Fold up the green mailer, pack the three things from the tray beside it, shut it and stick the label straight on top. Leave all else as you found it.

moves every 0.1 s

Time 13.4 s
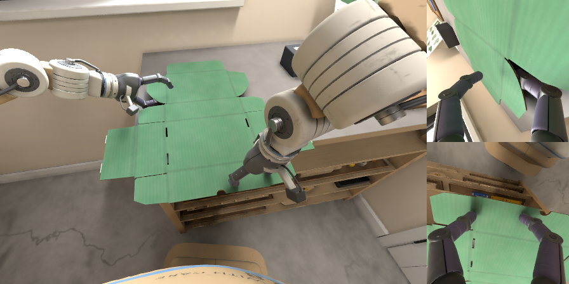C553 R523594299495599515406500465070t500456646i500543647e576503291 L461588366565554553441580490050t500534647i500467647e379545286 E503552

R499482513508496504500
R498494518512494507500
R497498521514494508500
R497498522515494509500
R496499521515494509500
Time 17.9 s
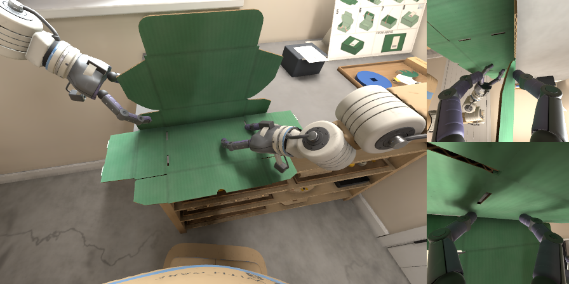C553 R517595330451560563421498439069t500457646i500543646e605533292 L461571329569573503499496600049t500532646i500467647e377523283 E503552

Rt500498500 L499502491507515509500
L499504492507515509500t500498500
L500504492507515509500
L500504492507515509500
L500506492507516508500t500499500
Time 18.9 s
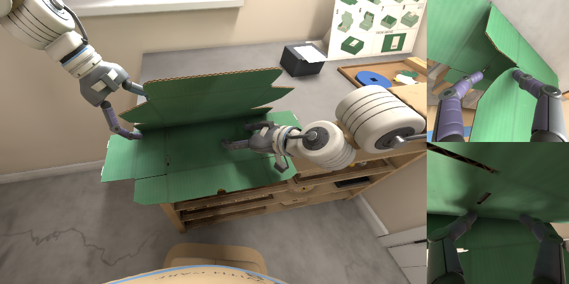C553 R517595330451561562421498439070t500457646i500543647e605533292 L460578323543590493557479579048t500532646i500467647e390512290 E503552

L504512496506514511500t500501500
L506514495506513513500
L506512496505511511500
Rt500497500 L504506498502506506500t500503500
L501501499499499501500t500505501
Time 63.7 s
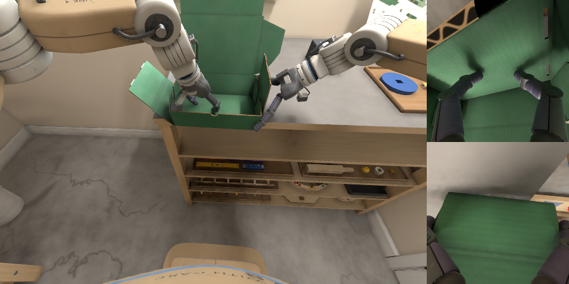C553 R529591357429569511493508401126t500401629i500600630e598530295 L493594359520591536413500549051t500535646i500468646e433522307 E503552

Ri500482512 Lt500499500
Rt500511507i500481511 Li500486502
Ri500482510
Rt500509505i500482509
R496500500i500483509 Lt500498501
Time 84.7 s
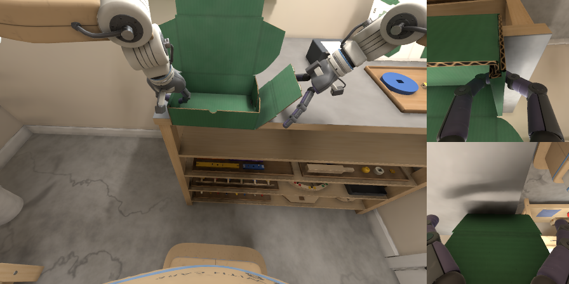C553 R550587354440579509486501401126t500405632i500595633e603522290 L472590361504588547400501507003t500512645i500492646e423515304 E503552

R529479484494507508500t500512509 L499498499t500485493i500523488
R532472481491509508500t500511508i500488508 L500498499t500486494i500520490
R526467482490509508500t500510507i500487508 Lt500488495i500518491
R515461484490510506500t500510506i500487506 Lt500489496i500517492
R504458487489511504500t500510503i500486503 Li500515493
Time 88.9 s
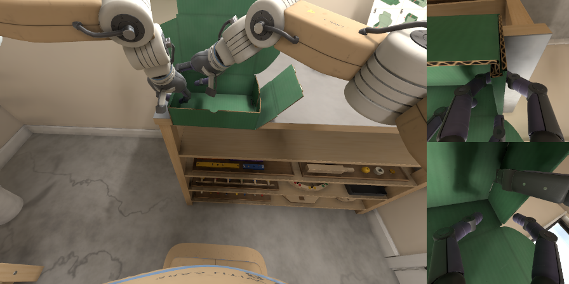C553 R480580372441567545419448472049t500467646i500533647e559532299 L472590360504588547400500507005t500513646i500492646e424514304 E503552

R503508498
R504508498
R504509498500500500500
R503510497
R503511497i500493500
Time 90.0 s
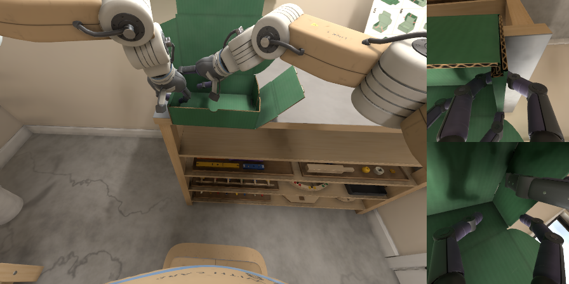C553 R482583373439564546421445473061t500467646i500544646e563535300 L472590361504588547400500507005t500513646i500492646e424514304 E503552

Ri500474498
Ri500472498
Ri500471497
R501511496i500470497
R500507496500500496500i500469496 L499499499t500494498i500508497
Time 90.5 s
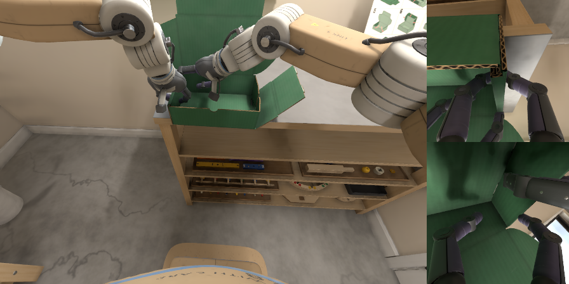C553 R482582372438564546422444472057t500467646i500541647e563535300 L472590361504588547400500507005t500513646i500492646e424515304 E503552

R497492496500500498500i500468496 L496500499t500499499i500502499
R500480495501498498500i500468495 L494501498500500501500t500502500i500499500
R513478492503494494500 Lt500505500i500498499
R526481486504489491500i500491497 L497499499t500508500i500494499
R531486483504487490500i500515502 L500497499500500501500t500518500i500479499
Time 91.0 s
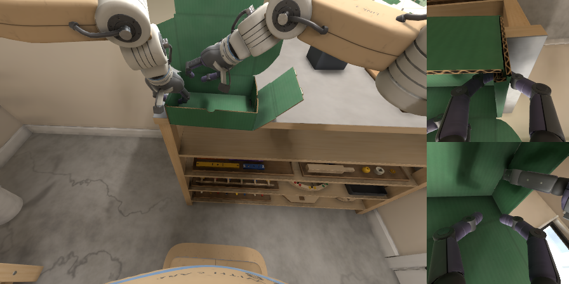C553 R488574368439567542421452462028t500467646i500511643e568529299 L471590360503588547400500507017t500519646i500486646e423514304 E503552

R532488482504486490500i500521504 Lt500527500i500469500
R532488483504486490500i500518503 L502499498500500501500
R533488483504485489500i500510501 L503499498t500512500i500485500
R533489483503485489500 L503498498
R533489482503486489500 L503498498501500501500
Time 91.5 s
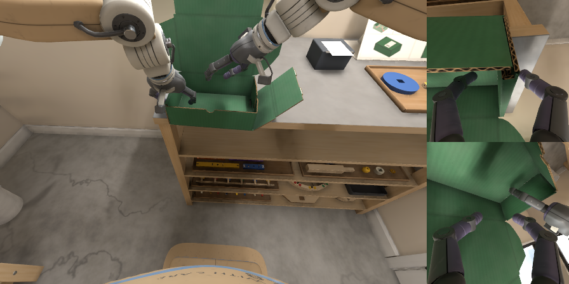C553 R505569359443576532426471439049t500467646i500532646e581520297 L472590360502589547400498507069t500543646i500458646e425514304 E503552

R532489482504486490500 L503499499
R533489482504486489500 L504499499500500501500
R534489482504486489500 L503499498
R535489482504487489500 L503498498500500501500
R535490481505487489500e516481487 L503498498
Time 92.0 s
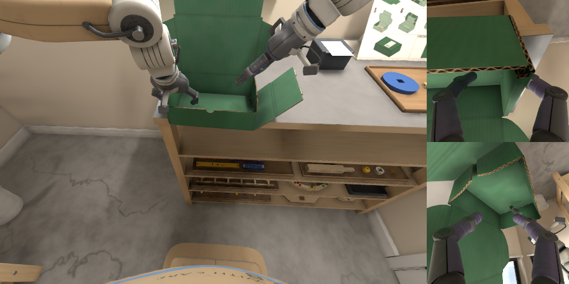C553 R524564351452584526440490421049t500467646i500533646e592511291 L473590360500588547400496508070t500543646i500457646e427514304 E503552

R538490480505487488500 L503499499
R538490480505488488500 L503499499500500501500
R538490481505488488500 L503499498
R537491481505488488500 L503499498
R537492481505488488500 L503499498
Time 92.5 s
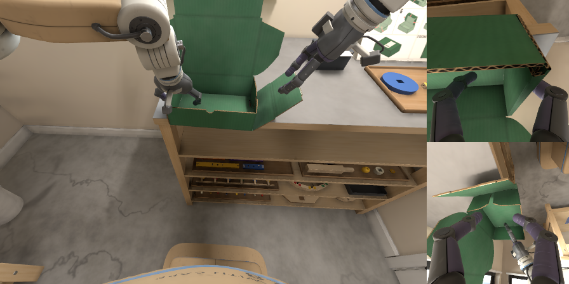C553 R545560341464590526460510409049t500467646i500533646e603503282 L475590360499588547400495508070t500543646i500457646e430514304 E503552

R536495485506488488500 L503499499500499501500
R534500491506489488500e510491486 L502501499
R530508501507489488500e507495491 L501506499
R523512512509491490500 L499509499
R513511524513495495500 L498510499
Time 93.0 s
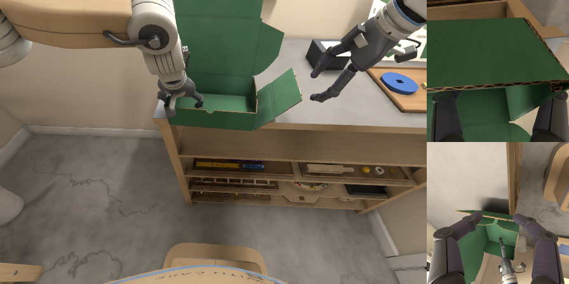C553 R561563342476591534481530406049t500467646i500533646e610501276 L476593360498588547400495507070t500543646i500458646e432516305 E503552

R502505527513499499500 L499509499
R489499519507504504500 Li500499501
R481495511502506509500 Li500498502
R485495508503506513500 L497507498
R494498508504506515500 Li500497503
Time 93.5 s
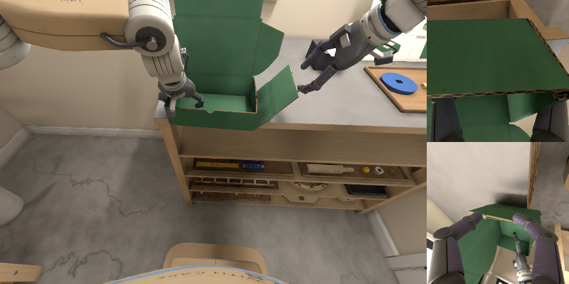C553 R556563351469584544472536411049t500467646i500532646e612506278 L477594361500588547400497507068t500544646i500459645e431517305 E503552

R498500508503509516500 Li500497503
R499501509501512515500 Li500496503
R498502508499512514500 Li500495503
R497503508499513513500 Li500494503
R497504507498514513500
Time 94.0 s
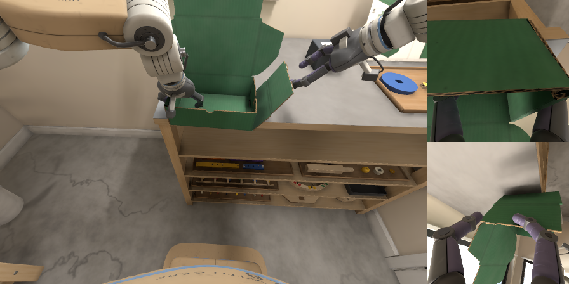C552 R555564357458573554443525422049t500467646i500533646e619514277 L476593361501588547400497507068t500544646i500459646e430517306 E503552

R496503505497514512500 Li500494503
R494503502496515510500
R492504499494515508500e495500505 Li500493502
R491504498493515508500e493498506 Li500492502
R491504498494515507500
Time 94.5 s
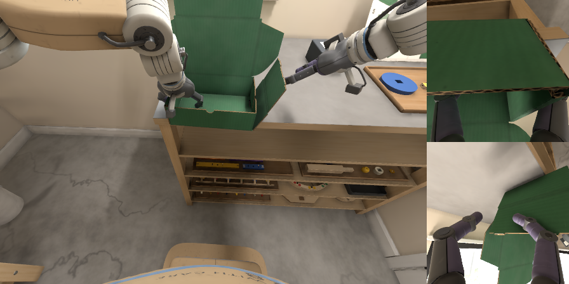C552 R552567358461572558421506439049t500467646i500532646e618517278 L476593361501588547400497507068t500544646i500459647e430517306 E503552

R492504499494516507500 Li500491502
R492504499493516508500
R492504499493515508500
R491504499493516508500 Li500490501
R492504499494516508500i500501500
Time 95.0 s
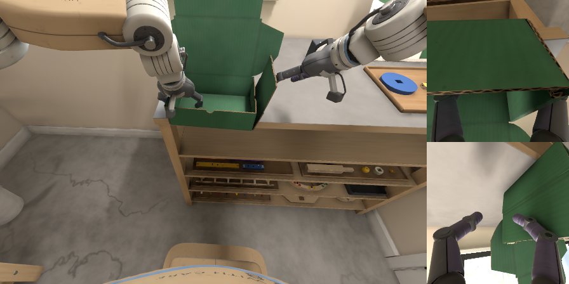C552 R548570358468574559407487466049t500467646i500532646e614517282 L476593361501588547400497507069t500544646i500459647e430517306 E503552

R491504498494515507500i500501501
R489503499494515507500 Li500490501
R486502500495512506500
R480500500497507503500
R476499500499503500500 Li500489502
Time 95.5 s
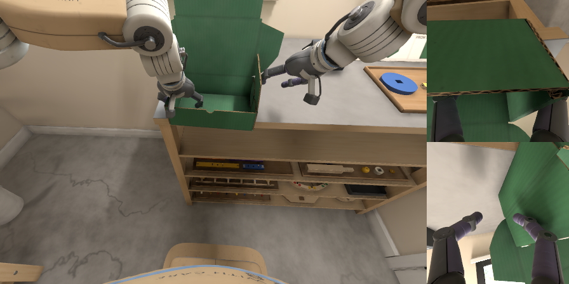C552 R541572357472576559404475487049t500467646i500532647e607517287 L476593361501588547400497507069t500544646i500458646e430517306 E503552

R475499500500502497500e473490511
R475501499500503495500e467487511
R477504499499506492500i500504500e459486511
R478508498499508489500i500509501e451487511
R481511497499509487500i500511501e446491510 Li500488501
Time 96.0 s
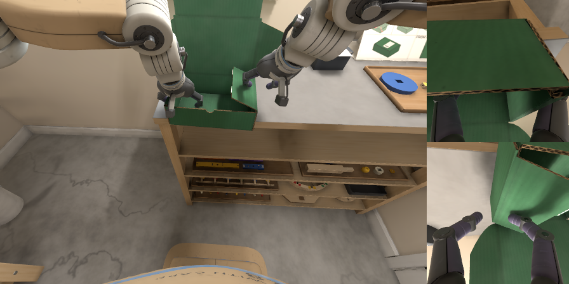C552 R530574357489579560401488497042t500467646i500525645e588510293 L476593361501588547400497507069t500544646i500458647e430517306 E503552

R486512497500508488500i500514502e450493506
R493508498500505492500i500513502 Li500488501
Ri500509501
hold
hold
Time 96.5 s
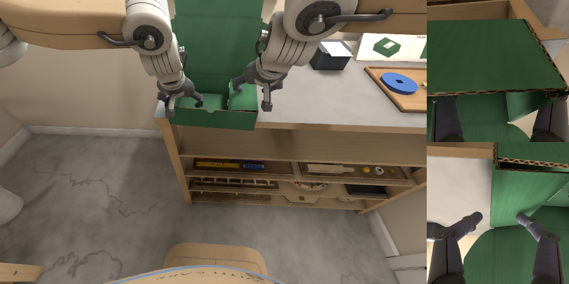C552 R528577357499580560400497503055t500467646i500538647e575508294 L476593361501588547400497507070t500544646i500457646e430517306 E503552

R502506498497501498500t500505500i500498500e492498500
R504511497495502495500i500496500e485497500
R503514497494503494500t500505500i500495500e481501501
R502515497494503494500t500505500i500495500e480505502
R501516498493503494500t500505500i500495500e477506501
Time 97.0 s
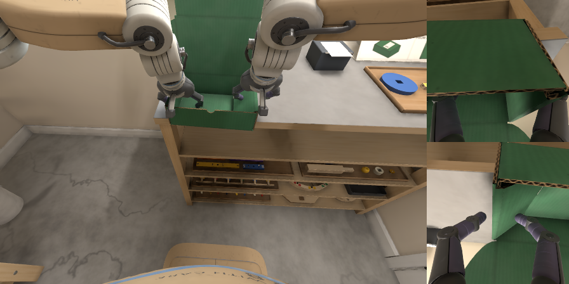C552 R529584356508585553400506507046t500474646i500536647e568508294 L476593361501588547400497507071t500544646i500456646e430517306 E503552

R501515499493503495500t500505500i500501500e475504500
R500512499495502496500t500505500i500501500
R501508499497502497500t500505500 Li500490502
R502505499498501501500t500505500
R502502499500500506500t500505500
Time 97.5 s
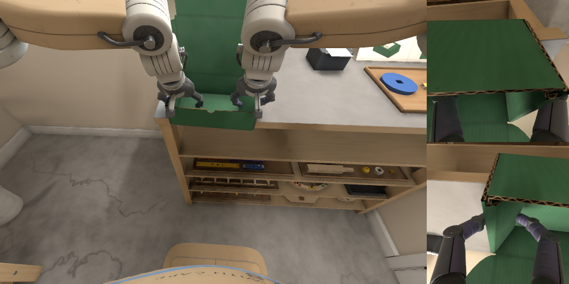C552 R529589355512588546401509510039t500482646i500537647e561510295 L476593361501588547400498507071t500544646i500456647e431517306 E503552

R503500499501500510500t500505500
R503499499501500512500t500505500
R503499499501500512500t500505500i500499500
R503499499501500512500t500501500
R502500499501500512500t500509496i500481497
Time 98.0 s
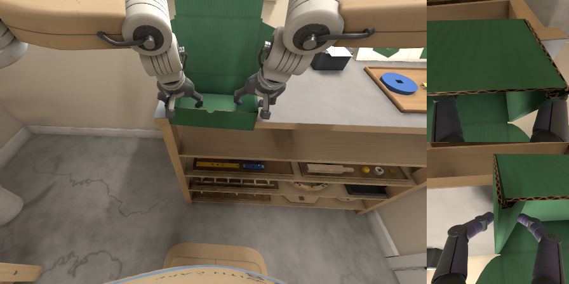C552 R530589355494588548401487510037t500486646i500540647e576511295 L476593361501588547400497507070t500544646i500457647e430517306 E503552

R502500499501500512500t500517491i500466491
R502499499501500512500t500523487i500459486
R500499499502500512500t500522488i500470489
R499498499502499511500t500526487i500473490
R499498499501499509500i500474490
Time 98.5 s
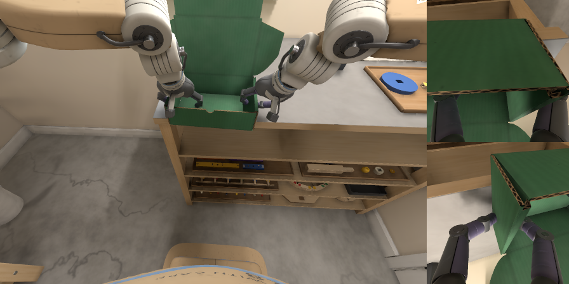C552 R530589355477584550406468509016t500493644i500525645e590516294 L476593361501588547400497507069t500544646i500458647e430517305 E503552

R498497499501499506500i500472489 Li500488501
R496497500500500503500t500521488i500470487
R495497500500500502500 Li500487501
hold
hold
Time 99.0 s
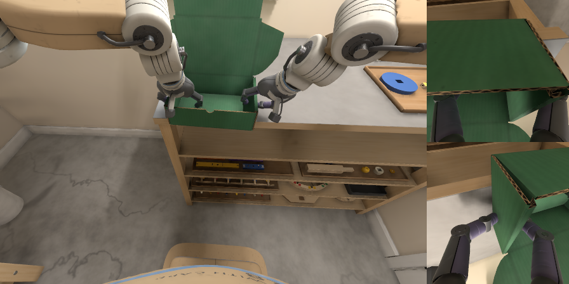C552 R531589355474583550407465509015t500494644i500526646e594517294 L476593361501588547400497507069t500544646i500458647e430517306 E503552

R495498500500500494500 Li500487501
R494498500499500487500
R494499500498500484500 Li500486501
R494499500498500484500
R495500500498500484500
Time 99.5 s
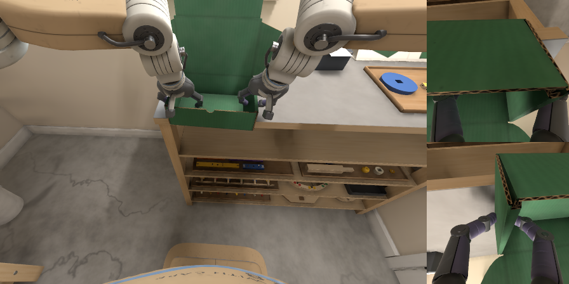C552 R530589356494588548401488510015t500492645i500524644e580513296 L476593361501588547400497507070t500544646i500457647e430517306 E503552

R495500500498500483500i500473489
R495501499498500483500
R496501499499499484500t500524486i500475491e456498497 Li500486500
R497501499499499489500e469498496
Rt500526485i500477493
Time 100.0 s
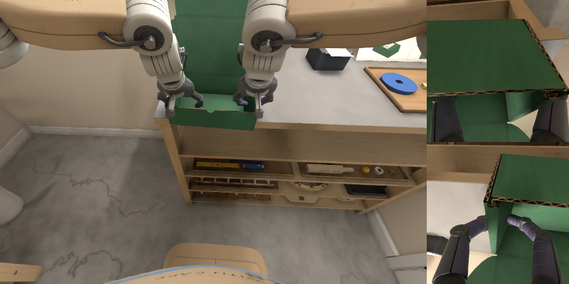C552 R530589356514588546401510510016t500489646i500522643e562510295 L476593361501588547400497506071t500544646i500456646e431517306 E503552

R500501499500500502500
R501500499501499508500 Li500488501
R501500499502499511500t500528483
R501499499502499512500
R500499499501500513500
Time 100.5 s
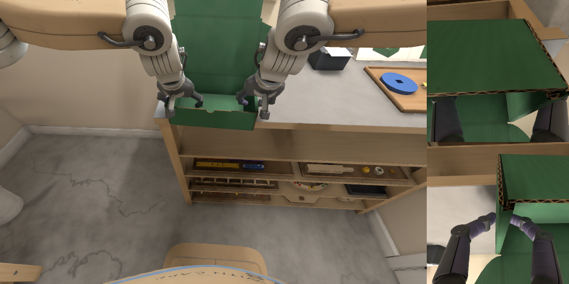C552 R530589355498588548401493510015t500492645i500523644e573511295 L476593361501588547400497507071t500544646i500457646e430517306 E503552

R499499499501500514500i500475491 Li500488502
R499498499502499514500
R499498499502499514500t500525485i500473490
R498498500502500514500
R497498500501500512500
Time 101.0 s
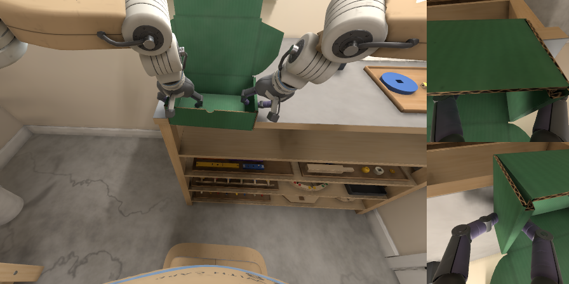C552 R531589355478584550405469510012t500495644i500523645e590515294 L476593361501588547400497507069t500544646i500458646e430517305 E503552

R497497499501500508500t500522487i500473489
Li500486501
R495496500
Rt500521487i500479491
Rt500526485i500477490 Li500485501
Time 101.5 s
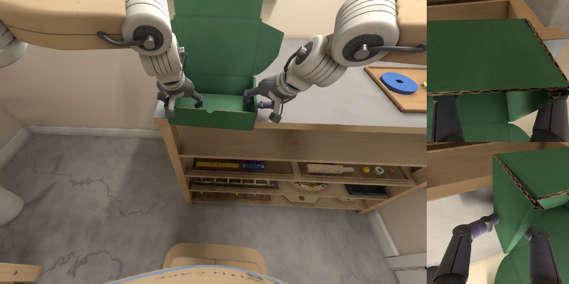C553 R531590355474583550407465510004t500496643i500517644e594517293 L476593361501588547400497507069t500544646i500458646e430517305 E503552

hold
Rt500521489i500480492 L499506499t500494500i500498502
R493498500500499497500t500517491i500485494 L500494499500500502500t500490500i500503501
R493500500499499493500t500515493i500488496 L500479499500500500500t500495500i500505500
R496499499499500490500t500512494i500490496 L499462502501502496500t500500499e494479493
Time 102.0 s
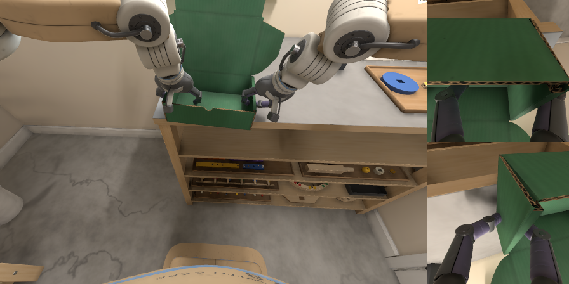C553 R531590355479585549405471509004t500499644i500520645e591516293 L476588360501588547400498507064t500541647i500461647e430515304 E503552

R497499497499500489500t500510495i500491497 L499453504501503493500t500500499i500505499
R497499498499500488500t500509496i500492498 L502451506501505490500i500505500
R497499499499500488500t500508496i500494499 L509456508500506487500t500496500i500505500
R498500499499500489500e469494502 L526473506501506487500t500492500i500509499
R498500499499500490500i500494499 L544490503501506488500t500489499i500511498
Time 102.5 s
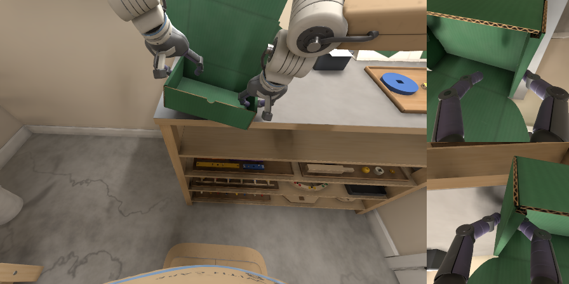C553 R531590355498588548401492510005t500497645i500519645e578512295 L483568365522585548403517515063t500549646i500470646e423507301 E503552

R497499499499500491500t500508496i500496499 L557500500501506487500
R494500499499499494500t500510495i500495498 L563505499501507486500
R491501500500499497500i500497499 L567508498500508485500t500469501
Ri500498499 L568511498500509484500t500461503e524521508
L558512496501509486500
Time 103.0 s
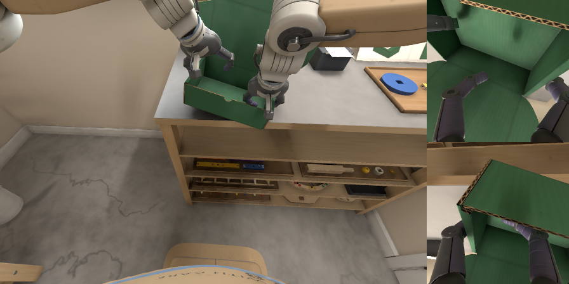C552 R536589355510588546401504513036t500461652i500513643e571510295 L505569370539579548408531525088t500581638i500477645e433512304 E503552

R501499500500500500500 L499499498500500501500t500451507
Rt500547489i500501500 L489496494
Lt500457504
R489498500t500530490 L510503494498500495500t500466501
hold
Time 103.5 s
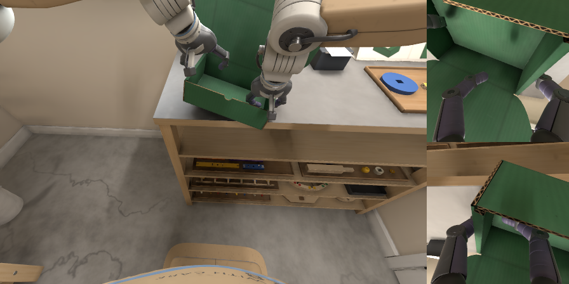C553 R537589354512588546401506515022t500475651i500514643e571510294 L499568370533580549406526522071t500564644i500477645e432510303 E503552

L511502494
hold
hold
R482499501501496504500 L529508491499505492500
R474500502501495506500 L547514489500509488500
R469501503501495507500 L559517487500511485500
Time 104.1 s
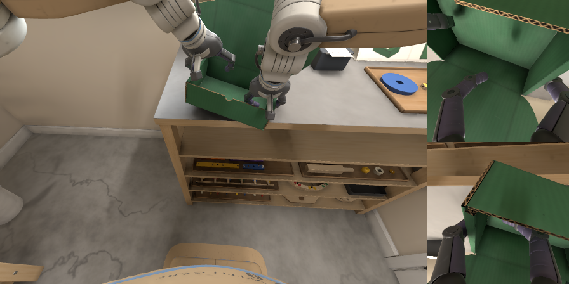C553 R536589355510588546401505514037t500460652i500514643e571510295 L505570371540577549408529527087t500580638i500477645e433513304 E503552

R466502504501494508500 L564518485500512484500t500453506
R501499500500500500500 L497498498499499502500
L484492497
hold
Lt500466501
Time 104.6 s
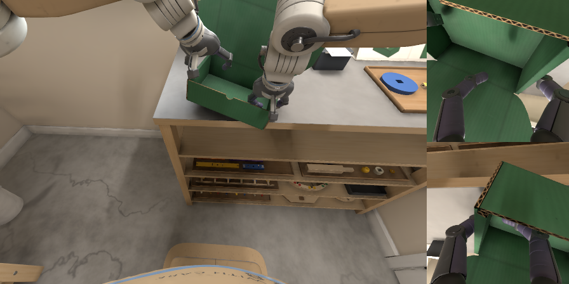C553 R539590354513588545401506516024t500473651i500514643e572510295 L502569372536578551407525527072t500565643i500477645e433513304 E503552

hold
hold
hold
L512502493499501496500
hold
hold
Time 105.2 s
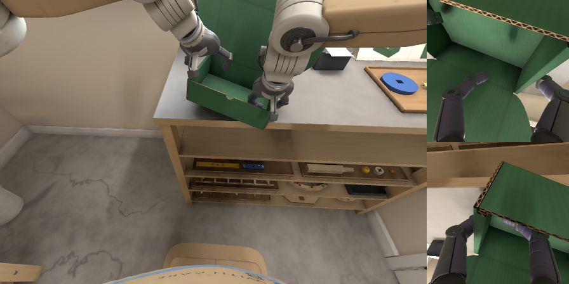C553 R539590354513588545401507516024t500473651i500514643e571510295 L502569372536578551407526526071t500564643i500477645e433513304 E503552

hold
hold
hold
hold
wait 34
L512504493
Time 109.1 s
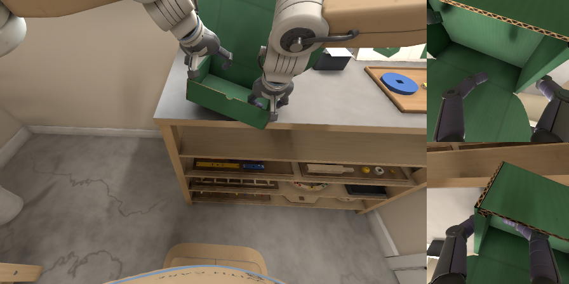C553 R539590354513588545401507516024t500474651i500514643e571510295 L502569372536578551407526526071t500564643i500477645e433513304 E503552

L508509494
R489497502 L503514495
R489498504 L499518495
R489498506502497502500 L498520496
R490499509 L497519498
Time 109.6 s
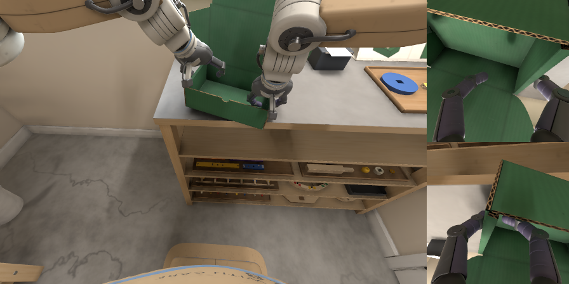C553 R538590355513588546401506515021t500477651i500514643e571510295 L497577373537578551407526527067t500560644i500477645e428517305 E503552

R491499512502497502500 L498516500
R493499516503496502500 L499512502
R494499521504495502500 L499508505
R494499526505495502500 L499505506
R494499529505495501500 L499505508
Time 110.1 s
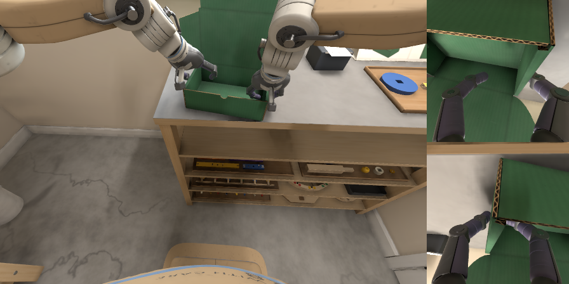C553 R539590366511586551401506511015t500483650i500514643e570513296 L492580378537578551407527527059t500552645i500477645e425521306 E503552

R494498529505495501500 L500505508
R494498529506495501500 L501505508
R494498526506495501500t500521492 L503504506
R493498521504495501500 L504504504
R493497516503496501500 L504504500
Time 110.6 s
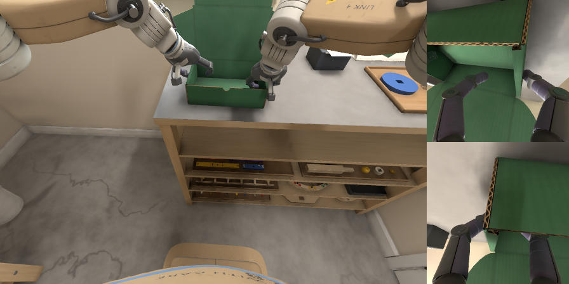C553 R540590379508582557400506505012t500485649i500514643e566518297 L489581383537578551407527526054t500547645i500477645e426522306 E503552

R492497510503497501500
R492498504 L506504496
L506504495
hold
hold
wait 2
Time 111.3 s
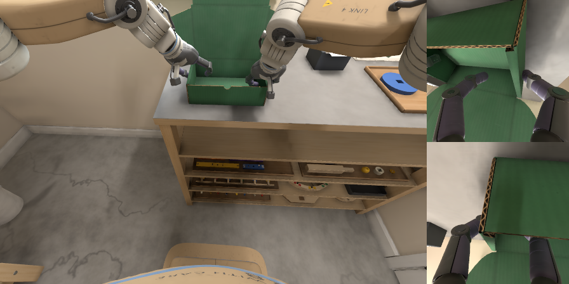C553 R540590382508581558400506505012t500486649i500514643e565519297 L489581382537578551407527526053t500546645i500477645e425522306 E503552

hold
hold
R492497500500498501500t500518492 L497502495499501497500t500483499i500503499e494501500
R491498500500497501500t500508495i500505502 L489498494499500496500t500477498i500511497
Rt500491497i500513503 L490485493499500496500i500510497
R494496498t500483498i500517503 L497471492499501497500t500493501i500487503
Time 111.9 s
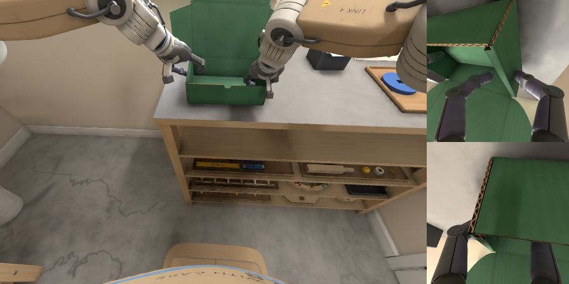C553 R538590382506581558400506502026t500479647i500522645e565519297 L485577381540577551408531526029t500531645i500485642e420520305 E503552

R497488497t500482498i500514502 L498463491497501498500t500499501
R499481495t500486498 L493463490494501499500t500503502
R499473490t500493499 L484466490490502498500
R499466486t500499500e503477492 L480473490487502497500t500501500
R499463483t500502501 L486483493491502498500
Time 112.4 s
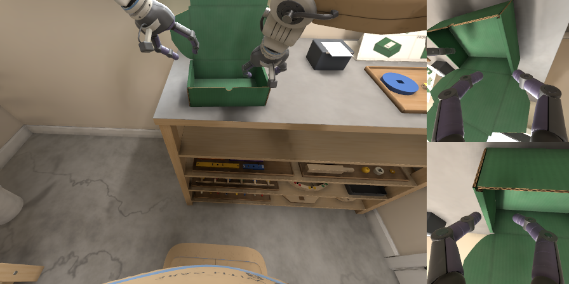C553 R536577378505581559400505502051t500465645i500532647e566512295 L478560377545581538411538523049t500533646i500468647e420510302 E503552

R500465483
R500478488 L500498498499500500500
R501491495 L500499498
hold
hold
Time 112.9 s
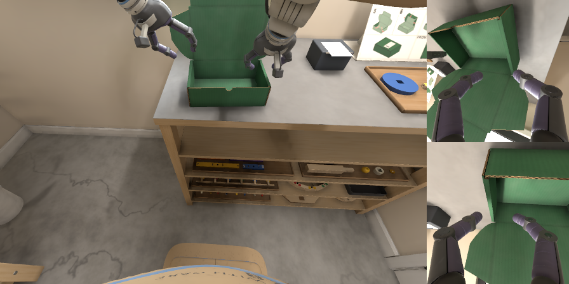C553 R536570375506581558400505502050t500466646i500533647e567505292 L478560376545582536411539523050t500533646i500468647e422509301 E503552

hold
hold
R500499498
R499499499 L500499497
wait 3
E498499
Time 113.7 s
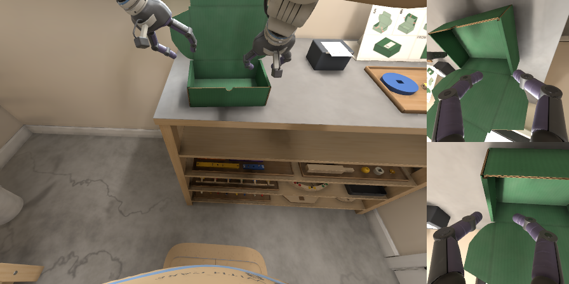C553 R536570375506581558400505502050t500466646i500533647e566505292 L478560376545582536411539523050t500533646i500468647e421509301 E503552

R501499498 E481495
E452488
E420480
E396473
E391472
